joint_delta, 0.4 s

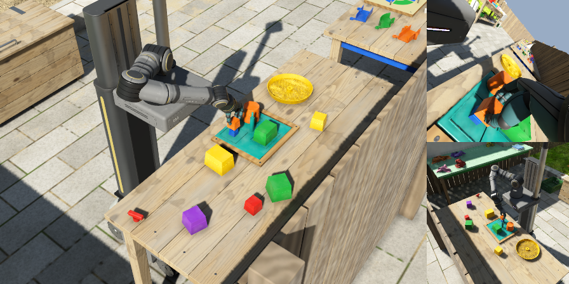R joints 70 73 76 135 -61 38 -45, 328 121 84, 0 0 -100, 0 100 0, 29, tips 13 18 104, 18 59 106, 3 59 106. Torso joints 576. Base. Camera 1181 -1033 1335, -46 56 -69, 78 63 -2

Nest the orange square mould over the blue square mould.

R494513477495489489487485t501513497i500491498m500496499 B500500500
